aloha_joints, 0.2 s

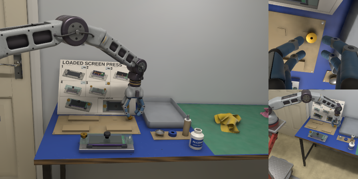R joints 59 72 49 0 59 20, 627 -651 48, 0 1 -100, 18 -98 -1, 37, tips 18 -27 147, 18 26 147, -18 26 146, -18 -27 147. Torso joints 487. Base. Camera -488 -453 540, 94 -17 -31, -15 -99 8
[1.037, 1.258, 0.857, 0.005, 1.032, 0.348, 0.30, 0.018, -0.027, 0.147, 0.018, 0.026, 0.147, -0.018, 0.026, 0.146, -0.018, -0.027, 0.147, 0.487, 0.000, 0.000, 0.000]

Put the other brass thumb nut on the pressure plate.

[1.041, 1.263, 0.874, 0.005, 1.008, 0.349, 0.30, 0.018, -0.027, 0.146, 0.018, 0.026, 0.147, -0.018, 0.026, 0.146, -0.018, -0.027, 0.147, 0.487, 0.000, 0.000, 0.000]
